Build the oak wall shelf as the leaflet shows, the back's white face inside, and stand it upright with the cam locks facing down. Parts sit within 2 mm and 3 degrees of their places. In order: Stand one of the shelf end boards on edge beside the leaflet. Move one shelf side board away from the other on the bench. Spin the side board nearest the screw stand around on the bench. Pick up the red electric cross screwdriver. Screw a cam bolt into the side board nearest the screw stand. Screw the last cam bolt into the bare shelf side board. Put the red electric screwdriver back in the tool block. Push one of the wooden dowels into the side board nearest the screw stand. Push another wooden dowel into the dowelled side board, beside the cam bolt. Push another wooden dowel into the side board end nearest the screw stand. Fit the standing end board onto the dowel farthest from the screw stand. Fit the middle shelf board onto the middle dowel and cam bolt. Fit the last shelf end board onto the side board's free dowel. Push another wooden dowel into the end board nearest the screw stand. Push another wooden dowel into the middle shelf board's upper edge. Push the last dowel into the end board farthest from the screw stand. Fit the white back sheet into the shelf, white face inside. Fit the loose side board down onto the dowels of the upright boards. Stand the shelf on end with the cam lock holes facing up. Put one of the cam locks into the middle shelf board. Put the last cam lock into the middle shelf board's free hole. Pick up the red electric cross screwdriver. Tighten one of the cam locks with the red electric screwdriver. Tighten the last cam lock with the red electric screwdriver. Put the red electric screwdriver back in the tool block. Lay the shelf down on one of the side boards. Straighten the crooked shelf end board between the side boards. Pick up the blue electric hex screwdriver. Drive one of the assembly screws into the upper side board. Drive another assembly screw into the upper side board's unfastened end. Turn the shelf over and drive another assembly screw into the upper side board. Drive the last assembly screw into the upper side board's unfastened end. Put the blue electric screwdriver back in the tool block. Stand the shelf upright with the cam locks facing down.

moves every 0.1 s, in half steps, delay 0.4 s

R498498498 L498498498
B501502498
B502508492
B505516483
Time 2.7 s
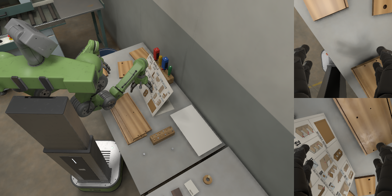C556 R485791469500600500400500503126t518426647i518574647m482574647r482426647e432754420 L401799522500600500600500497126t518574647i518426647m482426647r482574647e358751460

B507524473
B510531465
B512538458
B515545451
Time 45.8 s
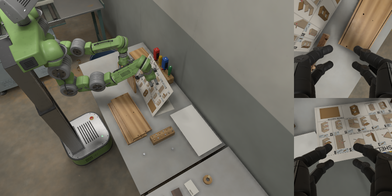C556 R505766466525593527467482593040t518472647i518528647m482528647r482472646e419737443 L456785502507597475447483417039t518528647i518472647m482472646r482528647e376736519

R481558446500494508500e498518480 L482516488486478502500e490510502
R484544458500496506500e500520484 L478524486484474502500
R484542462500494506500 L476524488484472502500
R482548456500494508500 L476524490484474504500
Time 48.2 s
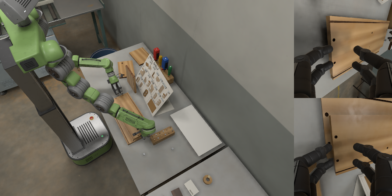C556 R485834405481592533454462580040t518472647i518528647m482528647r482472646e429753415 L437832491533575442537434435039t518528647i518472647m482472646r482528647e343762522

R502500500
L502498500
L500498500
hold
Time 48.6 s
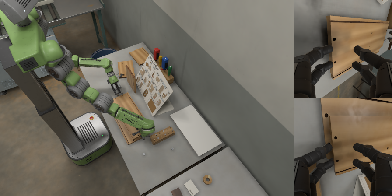C556 R485833406482593533454463581040t518472647i518528647m482528647r482472646e428753415 L437832491533575442537434435039t518528647i518472647m482472646r482528647e343762522

hold
L498498500
R498502500 L498504500498500500500
R500512498 L498514500
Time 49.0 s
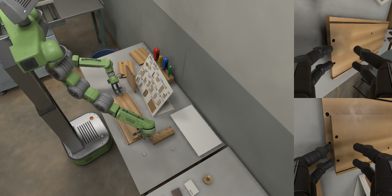C556 R485834406482593533454463581040t518472647i518528647m482528647r482472646e429753415 L437832491533575442537434435039t518528647i518472647m482472646r482528647e343762522

R500520498 L496522500
R498522500 L496524498
R496518502 L498518498
R496512504 L500514498
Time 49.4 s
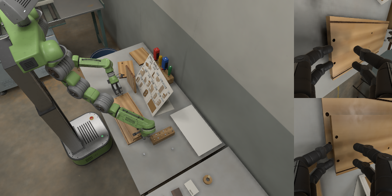C556 R485834406482593533454463581040t518472647i518528647m482528647r482472646e429753415 L437832491533574442537433435039t518528647i518472647m482472646r482528647e343762522

R494506506e502498500 L500508496e504510500
R494502506 L500504494
R492500508 L502500492
R492498510 L502498492
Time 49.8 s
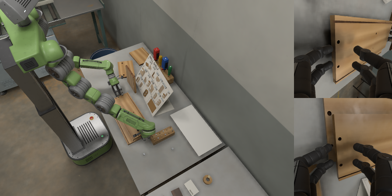C556 R485839406481593533454462581040t518472647i518528647m482528647r482472646e430754414 L437837490533574442537433435039t518528647i518472647m482472646r482528647e344763522

R492498510 L502498492
R490498510 L504498490
R490498512 L504498488
R490500512 L504500488
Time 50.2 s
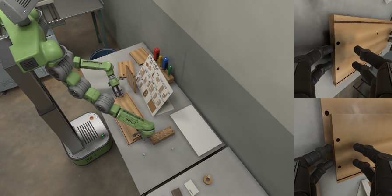C556 R485840407482593533454463581040t518472647i518528647m482528647r482472646e430754415 L438838489533574442537433435039t518528647i518472647m482472646r482528647e345764522

R490502512i500497499m500497499 L504500488i500503500m500503501
Rt500514496i500486496m500486496r500517496 Li500504500m500504501
Rt500526492i500471489m500471489r500533489 Li500505500m500506501
Rt500537485i500461480m500461480r500549478 Li500506500m500507500
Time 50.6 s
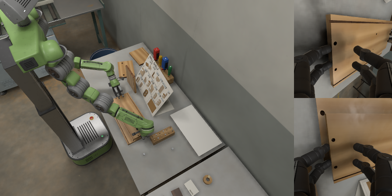C556 R484839408482593532454464581045t518467647i518528647m482528647r482467647e428755417 L439838488533575442537434435043t518528647i518469647m482469646r482528647e346764521

Ri500471484m500471484r500545479 L502502492i500507500m500508500
Rt500525491i500490497m500490497r500533486 Li500509500m500509500
R482508520504500504500t500511498i500509509m500510510r500518495 Li500511499m500511500
Rt500505500i500516511m500520514r500509499 Li500512499m500512500
